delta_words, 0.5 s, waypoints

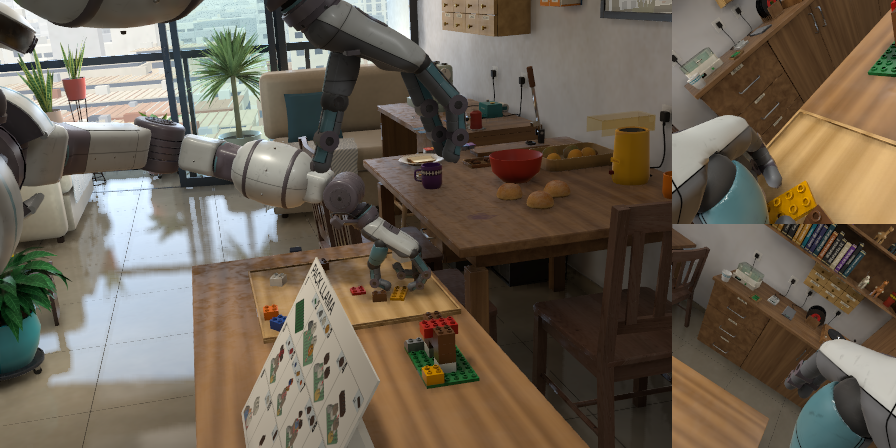R 40 180 828, 0 100 0, 98 0 21, 119, tips 21 -14 152, 30 130 154, 6 130 155. L 93 665 1581, 0 100 -1, -98 0 22, 20, tips 24 -30 133, 25 -87 135, 9 -54 93. Base. Camera 684, -2 30 95, 100 7 0

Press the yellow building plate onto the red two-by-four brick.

Rt500500500 L left 1 down 2 near 1 cw 2 open 1t500500501i500500500m500500500 B500500500
